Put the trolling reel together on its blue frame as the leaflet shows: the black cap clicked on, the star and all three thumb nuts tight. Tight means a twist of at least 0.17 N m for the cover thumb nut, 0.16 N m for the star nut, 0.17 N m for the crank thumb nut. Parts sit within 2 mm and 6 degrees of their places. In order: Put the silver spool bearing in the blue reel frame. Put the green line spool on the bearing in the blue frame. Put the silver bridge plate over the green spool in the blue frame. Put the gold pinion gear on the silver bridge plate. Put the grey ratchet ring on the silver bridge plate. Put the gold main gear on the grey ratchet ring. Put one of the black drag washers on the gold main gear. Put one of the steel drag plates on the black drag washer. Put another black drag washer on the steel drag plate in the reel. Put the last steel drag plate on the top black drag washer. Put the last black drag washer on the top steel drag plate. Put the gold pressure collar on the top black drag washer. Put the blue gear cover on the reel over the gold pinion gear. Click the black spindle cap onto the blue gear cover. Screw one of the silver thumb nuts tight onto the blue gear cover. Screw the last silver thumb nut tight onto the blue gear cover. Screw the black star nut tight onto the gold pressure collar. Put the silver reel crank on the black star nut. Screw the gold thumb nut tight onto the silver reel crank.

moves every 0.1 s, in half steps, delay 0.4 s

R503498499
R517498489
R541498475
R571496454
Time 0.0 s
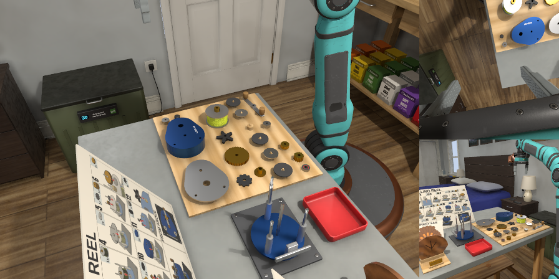C542 R446580469500600500535500406110

R597496439
R616496425
R630500416
R639502412
R643506409
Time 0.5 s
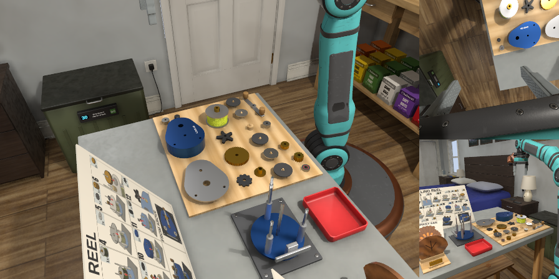C542 R455580464500600500535500406110

R644508408
R644512408
R644518408
R645524410
R643532409
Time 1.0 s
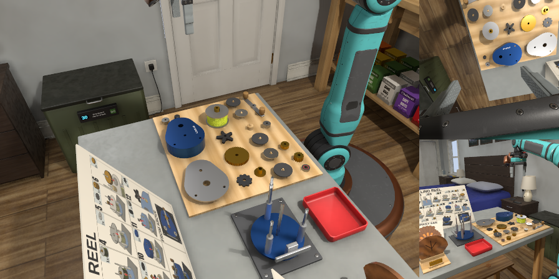C542 R481581447500600501535501406110

R642538411
R638550414
R634562418
R625578422
R617594427
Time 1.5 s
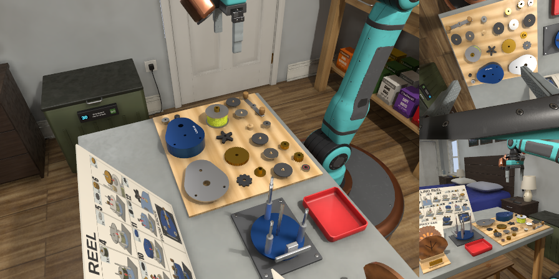C542 R509587429500600501535501406110

R597606439
R576614453
R551610469
R531600481
R517576489
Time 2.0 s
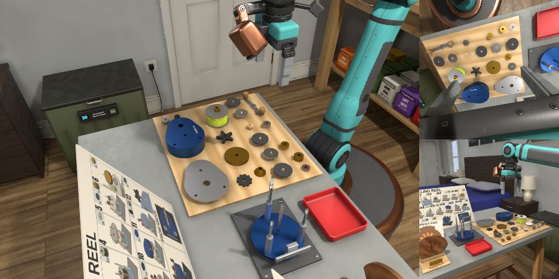C542 R533602414500600501535501406110

hold
R505520498
hold
hold
hold
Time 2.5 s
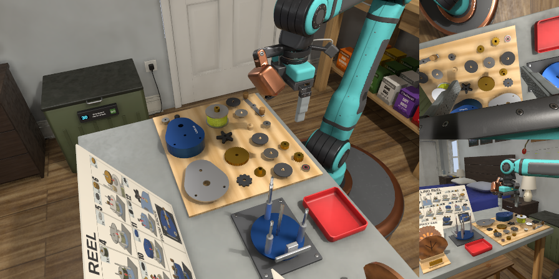C542 R540621410500600500535500406110

hold
hold
hold
R502496501
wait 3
R506498497498496504460
R523502483491472516460
R544510465483446532460
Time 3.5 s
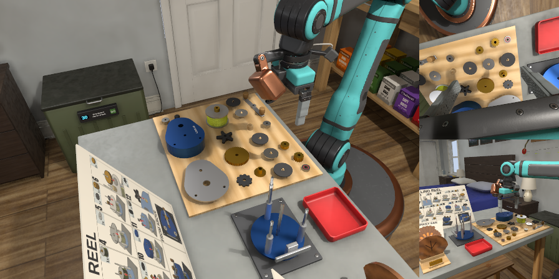C542 R540621410500600500535500406110

R558532452472420544460
R561552447462406550462
R552572451454404546500
R541580459451406539500
R532580467450414529500
R523574474452424522500
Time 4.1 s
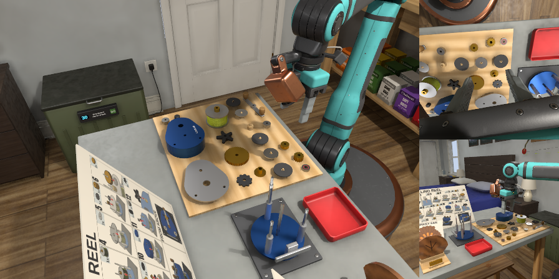C542 R546624404486598489560499420039

R518570480455432516500
R515566485457436513500
R513568489458440509500
R510566490460444506500
R507548492471460503500
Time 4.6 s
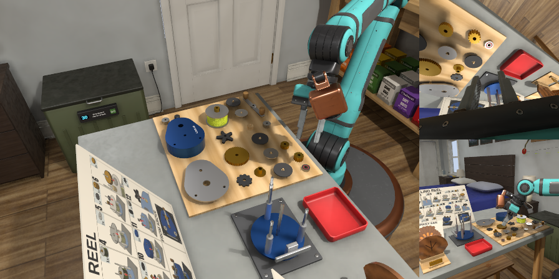C542 R553639397485585449595498469032

hold
hold
R500502500497496501500
R500500500
hold
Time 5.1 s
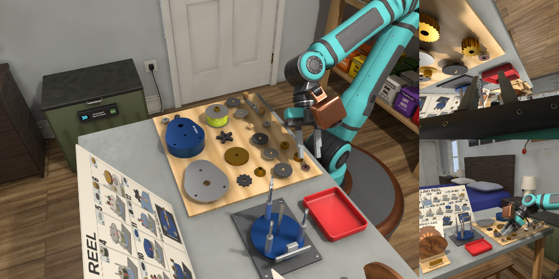C542 R556652395505568427600499506032

hold
R500518500
R500534500500502500500
R498542499
R498538499
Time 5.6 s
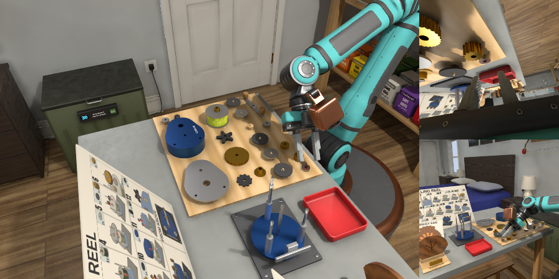C542 R556652395506567426600500509032

R498524499
R500514500
hold
hold
hold
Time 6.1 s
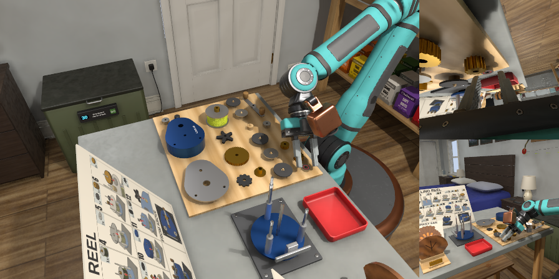C542 R555659395506567426600500508032

hold
hold
hold
R498498499
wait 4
R500500500500500500481
hold
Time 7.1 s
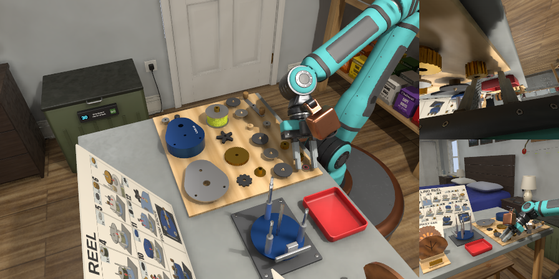C542 R555660395506567426600500508032

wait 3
R500498500500500500491
hold
hold
R502484501
R502466501
R502446501
R501438498
R501452498
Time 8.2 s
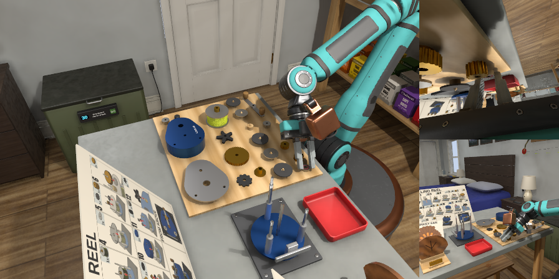C542 R555659395506567426600500508020

R500472500
R500488500
hold
hold
hold
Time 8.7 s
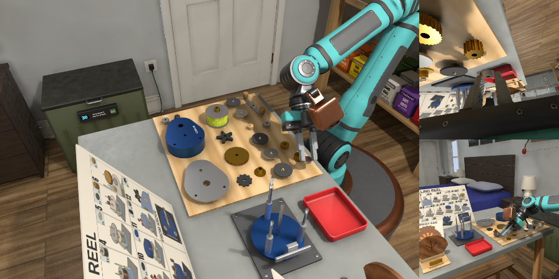C542 R555651395506567426600500508020

R497472496500508500500
R492444489500516500500
R481418472500526500500
R472406451500532500500
R456408421500538500500
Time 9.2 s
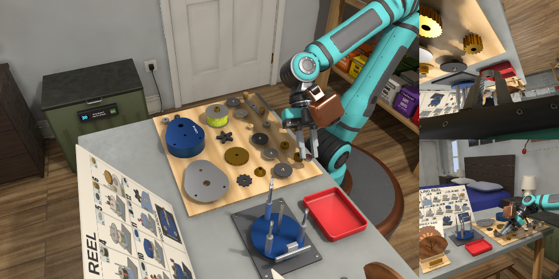C542 R555649395505567426600500507020

R445416397499542502500
R435432378497546501500
R428448365497546501500
R426464359496546503500
R429476359496544503500
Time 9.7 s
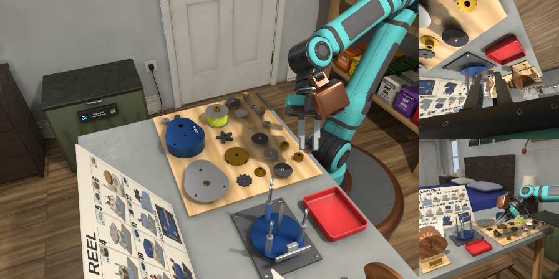C542 R549633384489568427599500485020

R433484368496542503500
R441490379497538501500
R449494397497532501500
R459498416499524502500
R474498447
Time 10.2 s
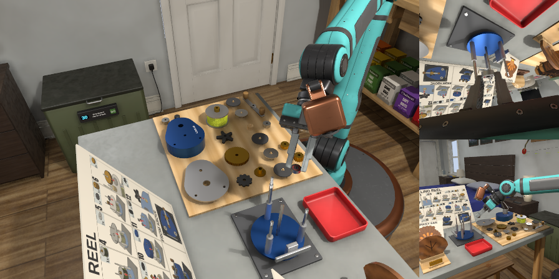C542 R535626358467567434590500456020

hold
R496496491
hold
hold
hold
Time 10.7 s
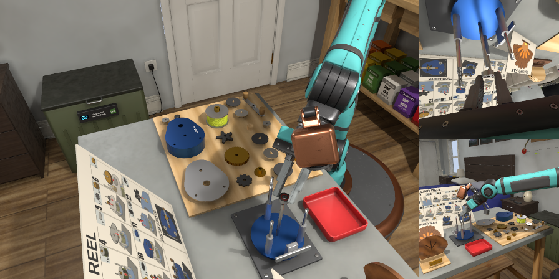C542 R527625342457567439582500442020

hold
hold
R503498504
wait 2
R503502504
R502508505
R502514505
R501518503
R502522501
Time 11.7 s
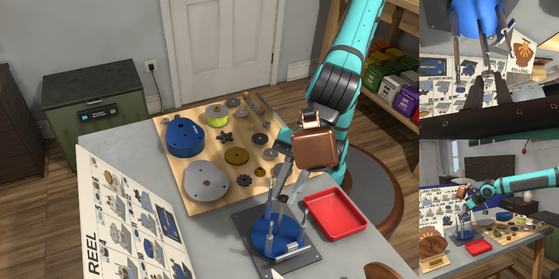C542 R527625342457567439582500442020

R502528501
R502538501
R503552504
R503558504
R503562504
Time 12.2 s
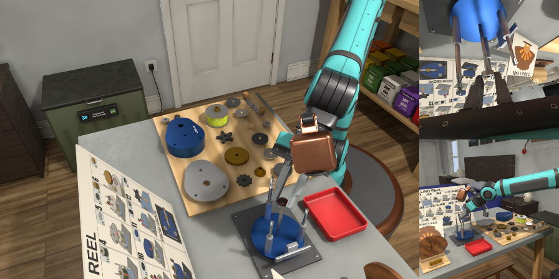C542 R527629342457567439582500442020

R503564504
R503564504
R503564504
R503564504
R503556504
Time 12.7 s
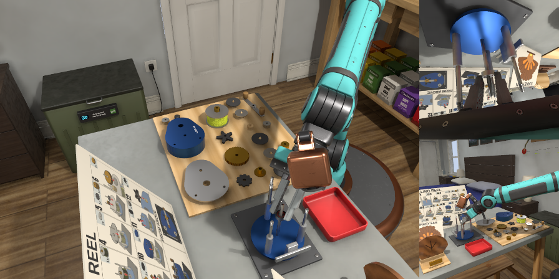C542 R527641342457566439582500442020

R503544504
R503528504
hold
hold
hold
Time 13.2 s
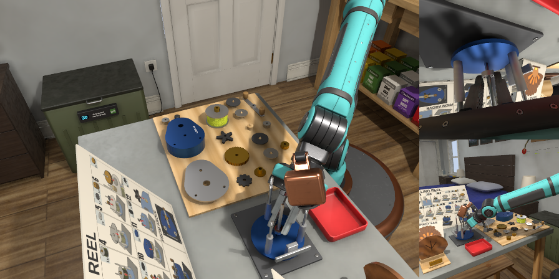C542 R527653343457567439582500442020

hold
R503498504500500500514
R503498504500500500507
hold
R502496501
hold
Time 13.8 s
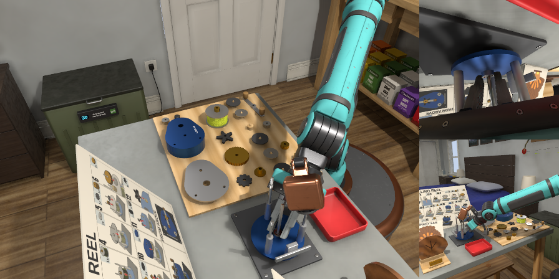C542 R527655343457567439582500442020

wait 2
R513474518
R527450538
R545420563
R556402576
R553378574
